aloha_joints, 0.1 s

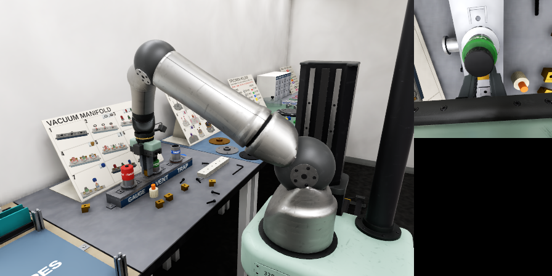R joints 76 55 -44 87 44 57 47, -95 -574 59, 1 0 -100, 1 100 0, 17. Torso joints 513. Base. Camera 582 109 494, -81 -50 -31, -53 85 -1
[1.320, 0.963, -0.776, 1.511, 0.773, 0.994, 0.827, 0.16, 0.513, 0.000, 0.000, 0.000]

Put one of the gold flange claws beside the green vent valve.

[1.321, 0.968, -0.772, 1.511, 0.776, 0.990, 0.826, 0.00, 0.513, 0.000, 0.000, 0.000]
